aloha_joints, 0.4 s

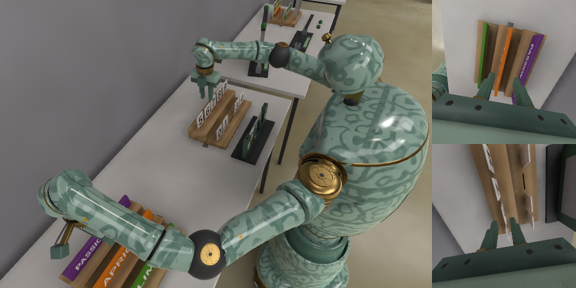R joints 108 3 -87 48 -129 121 -95, 619 -49 1014, -1 0 -100, -99 -15 1, 26. L joints 104 70 -68 62 139 -148 -32, 476 603 1063, 1 -1 -100, 99 15 1, 40. Torso joints 266. Base. Camera 89 668 1695, 38 -56 -74, -83 -55 -1
[1.822, 1.228, -1.180, 1.074, 2.427, -2.578, -0.557, 0.36, 1.879, 0.056, -1.512, 0.833, -2.245, 2.113, -1.664, 0.23, 0.266, 0.000, 0.000, 0.000]

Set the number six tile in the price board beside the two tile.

[1.823, 1.227, -1.180, 1.072, 2.428, -2.579, -0.557, 0.36, 1.869, 0.058, -1.511, 0.841, -2.251, 2.097, -1.653, 0.23, 0.266, 0.000, 0.000, 0.000]
